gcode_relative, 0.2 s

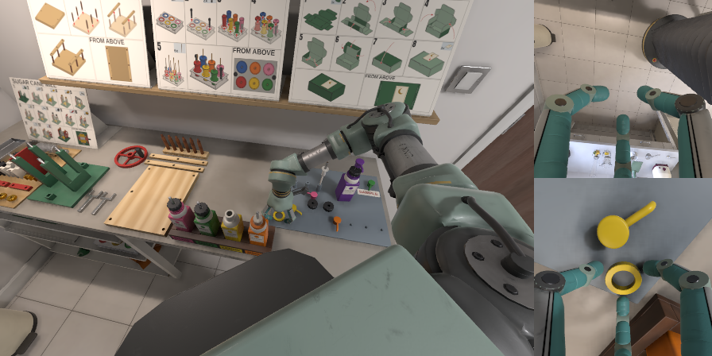R 415 -237 23, 0 0 -100, -80 60 0, 55, tips 0 -35 147, 31 18 147, -31 17 146. L 268 425 584, 0 0 -100, 5 -100 0, 40, tips 0 28 146, 24 -14 146, -24 -14 146. Head -25 50. Camera 93 -32 693, 58 -28 -77, -43 -90 0

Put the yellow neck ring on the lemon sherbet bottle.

T1 G91 G1 X0.0 Y0.0 Z0.0 A0.0 B0.0 C0.0 S46.1
T1 M100 (thumb) 0.0 1.0 0.0
T1 M100 (middle) 1.0 0.0 0.0
T2 G91 G1 X0.0 Y0.0 Z0.0 A0.0 B0.0 C0.0 S39.9
